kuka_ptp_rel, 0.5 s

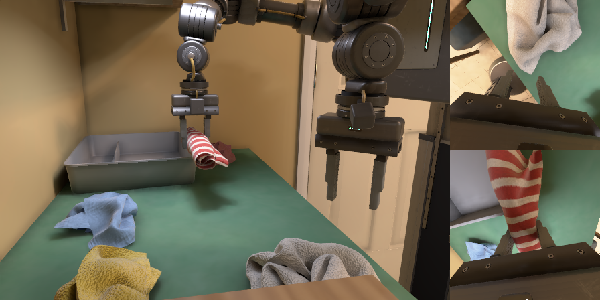R joints 102 20 -116 95 -67 10 75, 547 -175 124, 0 0 -100, -100 2 0, 43. L joints 106 30 -120 137 -65 -6 54, 370 216 117, -1 0 -100, 67 -75 0, 51. Torso joints 710. Base. Camera 672 620 301, -24 -94 -24, -97 24 0

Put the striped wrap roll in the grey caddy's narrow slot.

R: PTP_REL {A1 -0.01, A2 1.94, A3 0.09, A4 1.62, A5 -0.12, A6 -0.73, A7 0.99}
R: GRIP(40.8)
L: PTP_REL {A1 -0.19, A2 -1.25, A3 0.51, A4 -0.94, A5 -0.05, A6 0.21, A7 -0.72}
SET_base({forward 0.9, left 0.0, turn_left 1.70})
